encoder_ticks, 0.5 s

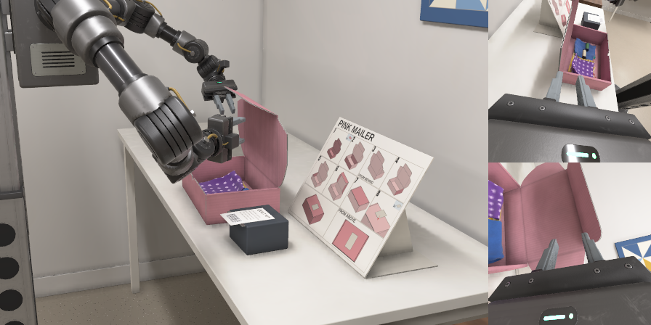R joints 34 52 -95 116 45 -4 -47, 485 -161 1030, 77 64 1, 2 -4 100, 46. L joints 79 46 -113 72 -19 49 -133, 585 246 997, 1 -85 -53, -100 1 -3, 26. Torso joints 868. Base. Camera -32 -1623 1412, 33 90 -29, 94 -34 1
2437,2645,969,3372,2554,2002,1510,46,2950,2566,760,2872,1836,2602,529,26,868,0,0,2048

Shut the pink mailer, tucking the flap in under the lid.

2537,2757,971,3384,2340,1987,1824,46,2951,2562,758,2868,1840,2601,520,26,868,0,0,2048
